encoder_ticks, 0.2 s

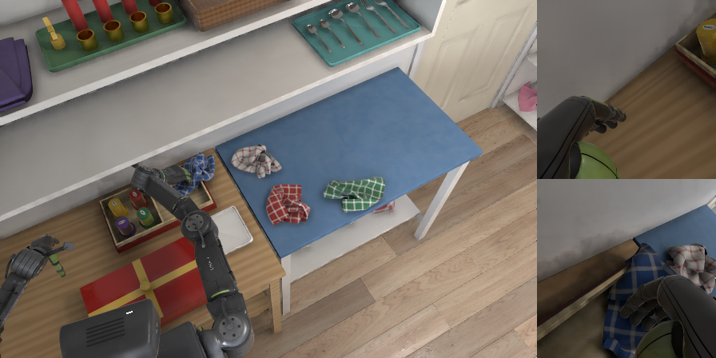R joints 87 9 -99 32 -122 83 -84, 697 -243 837, 4 1 -100, 38 -92 1, 48, tips 15 16 124, 21 79 125, 4 78 125, -12 79 121, -27 81 109. L joints 73 42 -58 106 52 -92 53, 541 180 937, 0 0 -100, -100 0 0, 96, tips 15 12 123, 21 -106 124, 4 -106 125, -13 -107 122, -28 -104 102. Torso joints 326. Base. Camera -255 -215 2206, 50 -21 -84, -44 -90 -4
3042,2151,923,2416,665,2987,1096,48,15,16,124,21,79,125,4,78,125,-12,79,121,-27,81,109,2881,2524,1386,3260,2637,1004,2649,96,15,12,123,21,-106,124,4,-106,125,-13,-107,122,-28,-104,102,326,0,0,2048

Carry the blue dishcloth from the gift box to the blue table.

3037,2152,922,2413,664,2982,1096,48,15,15,124,21,79,125,4,78,125,-12,79,121,-28,81,110,2881,2524,1386,3259,2637,1004,2649,96,15,12,123,21,-106,124,4,-106,125,-13,-107,122,-28,-104,102,326,0,0,2048
